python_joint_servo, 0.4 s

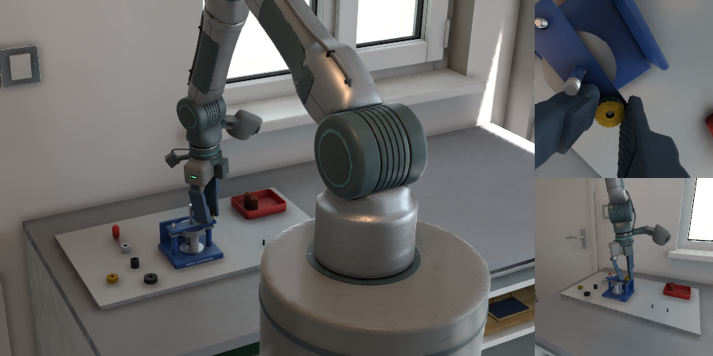R joints -2 56 98 -17 21 157, 617 -8 105, 10 -11 -99, 64 -75 14, 22. Torso joints 370. Base. Camera -915 680 977, 80 -43 -43, -47 -88 1
arm.servo_j([-0.031, 0.974, 1.711, -0.301, 0.373, 2.745])
arm.gripper.move(0.022)
torso.move(0.370)
base.move(0.000, 0.000, 0.000)

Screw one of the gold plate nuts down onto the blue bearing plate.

arm.servo_j([-0.031, 0.975, 1.710, -0.302, 0.374, 2.746])
arm.gripper.move(0.032)
